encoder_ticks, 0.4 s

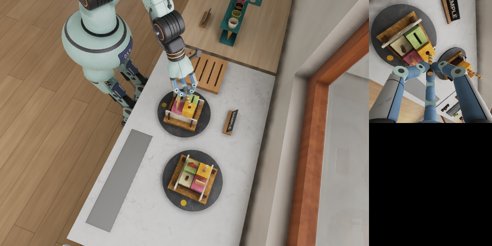R joints 27 13 116 6 20 28, 457 -236 1022, 37 -20 -91, 45 -82 36, 5, tips 0 -11 146, 9 5 146, -9 5 146. Torso joints 281. Base. Camera 556 -676 1734, -8 40 -91, 94 34 7
2351,2191,3365,2118,2279,2362,5,0,-11,146,9,5,146,-9,5,146,281,0,0,2048

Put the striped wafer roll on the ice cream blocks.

2347,2199,3374,2108,2262,2379,0,0,-3,142,-1,0,140,2,-1,140,281,0,0,2048
